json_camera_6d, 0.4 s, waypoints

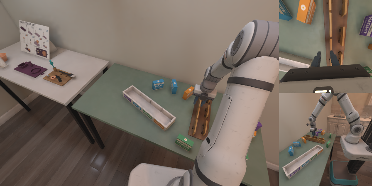R 357 62 813, -1 68 73, 92 29 -25, 30. Base. Camera 1588, 0 -67 -74
{"arm": {"position": [0.357, 0.062, 0.813], "rotation": [0.385, -0.674, 0.630, 0.923, 0.291, -0.252], "gripper": 0.030}, "base": [0.000, 0.000, 0.000]}

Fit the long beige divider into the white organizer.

{"arm": {"position": [0.396, 0.078, 0.854], "rotation": [0.423, -0.670, 0.611, 0.906, 0.314, -0.282], "gripper": 0.030}, "base": [0.000, 0.000, 0.000]}
